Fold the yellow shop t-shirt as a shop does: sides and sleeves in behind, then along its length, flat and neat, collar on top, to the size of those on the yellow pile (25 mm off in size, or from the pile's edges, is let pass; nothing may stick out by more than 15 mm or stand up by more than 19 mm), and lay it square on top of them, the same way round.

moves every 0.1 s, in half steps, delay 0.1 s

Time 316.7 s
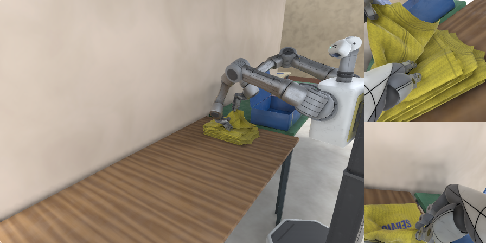C522 R590633644483596523489475596000t517541635i525555636m506557636r488551631e669547639 L570675623498600496444495417039t530395601i529345604m505334610r481343606e574552561

Rt505539481 L487476482
Rt505539481 L481476477
Rt505539481 L476480472
Rt505539481 L474486472
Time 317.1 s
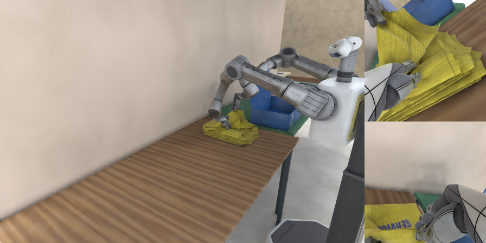C522 R590633644483596523489475596000t517541635i525555636m506557636r488551631e669547639 L567670620497600496444495417039t530395601i529345604m505334610r481343606e573548558

Rt505539481 L474490472
Rt505539481 L473496476504500499500
Rt505539481 L475502478509502495500
Rt505539481 L477508480511502492500
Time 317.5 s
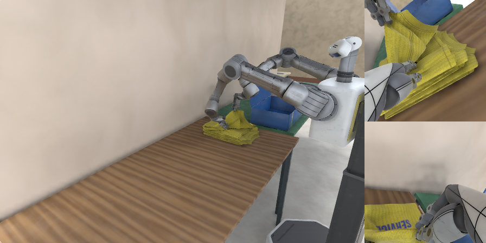C522 R590633644483596523489475596000t517541635i525555636m506557636r488551631e669547639 L561668615498600496444496417039t531395601i529345604m505334610r481343606e568547552

Rt505539481 L477512480511500492500
Rt505539481 L478516485511500492500
Rt505539481 L480518487511502492500
Rt505539481 L482522487511502492500
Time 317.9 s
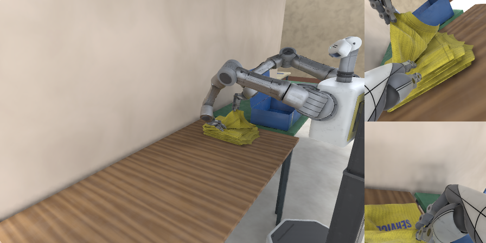C522 R590633644483596523489475596000t517541635i525555636m506557636r488551631e669547639 L555671611504600506443507418039t531395601i529345604m505334610r481343606e560554544

Rt505539481 L481524489511502494500
Rt505539481 L483526489511502494500
Rt505539481 L485528492511502494500
Rt505539481 L489524494509500493500
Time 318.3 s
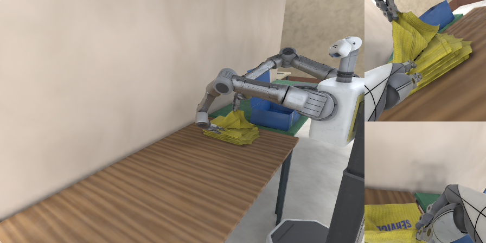C522 R590633644483596523489475596000t517541635i525555636m506557636r488551631e669547639 L551676609509599513442515420039t531395601i529345604m505334610r481343606e554563538

Rt505539481 L494516497507500495500
Rt505539481 L500506498
Rt505539481 L502500498
Rt505539481
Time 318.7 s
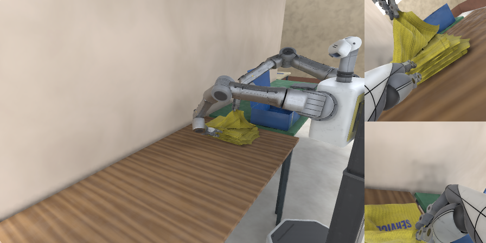C522 R590633644483596523489475596000t517541635i525555636m506557636r488551631e669547639 L549681608514597518443523421039t531395601i529345604m505334610r481343606e552570535

Rt505539481
Rt505539481 L504498501
Rt505539481 L511500508
Rt505539481 L520502515
Rt505539481 L524502518
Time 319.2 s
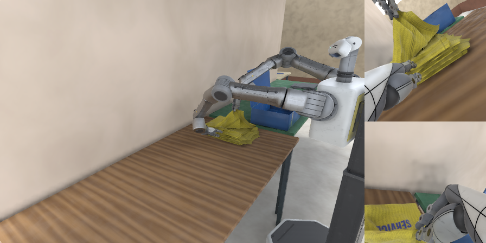C522 R590633644483596523489475596000t517541635i525555636m506557636r488551631e669547639 L550681609514597518443523421039t531395601i529345604m505334610r481343606e552570536

Rt505539481 L521500519
Rt505539481 L519498519
Rt505539481 L519498519
Rt505539481 L519498519
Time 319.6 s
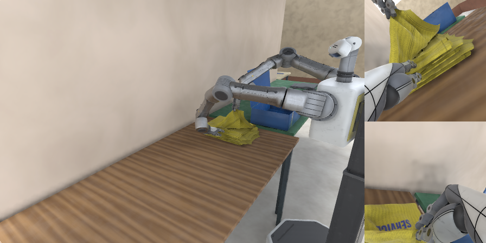C522 R590633644483596523489475596000t517541635i525555636m506557636r488551631e669547639 L554682613513597518443523421039t531395601i529345604m505334610r481343606e554571539

Rt505539481 L518498517
Rt505539481 L514500514
Rt505539481 L512502512
Rt505539481 L509504507
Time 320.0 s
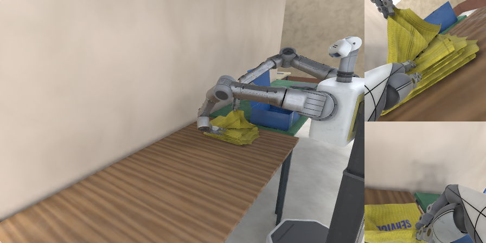C522 R590633644483596523489475596000t517541635i525555636m506557636r488551631e669547639 L557682617514597518443523421039t531395601i529345604m505334610r481343606e555571541

Rt505539481 L508506503
Rt505539481 L506508501
Rt505539481 L504510501
Rt505539481 L502508500
